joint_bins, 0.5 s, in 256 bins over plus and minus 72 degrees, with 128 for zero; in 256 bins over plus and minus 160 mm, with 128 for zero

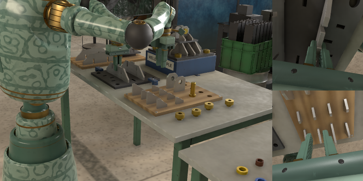R joints 83 66 -70 111 128 -121 -95, 449 -344 981, -1 -1 -100, 0 -100 1, 24. L joints 97 8 -106 96 113 -88 25, 423 -17 879, 0 0 -100, -100 -1 0, 8. Torso joints 304. Base. Camera -385 -1453 1376, 51 79 -35, 85 -53 2

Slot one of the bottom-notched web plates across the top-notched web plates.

128 128 128 128 128 128 128 56 127 128 128 127 128 128 128 46 128 128 128 128
